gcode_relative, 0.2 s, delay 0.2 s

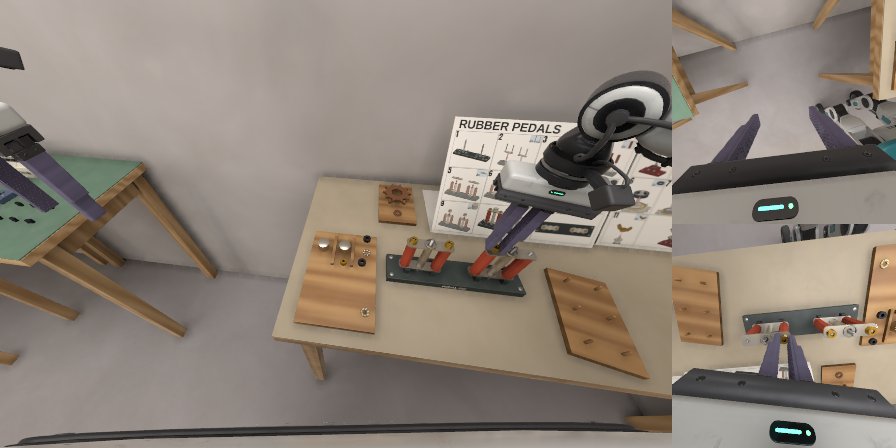R 411 -328 137, 1 0 -100, 38 92 0, 14. L 433 453 229, 0 0 -100, -22 -98 0, 92. Base. Head -1 48. Camera 148 -1 496, 67 -1 -75, -2 -100 0

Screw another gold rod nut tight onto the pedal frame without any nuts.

T1 G91 G1 X0.0 Y0.0 Z0.9 A0.2 B0.3 C-25.0 S0.0
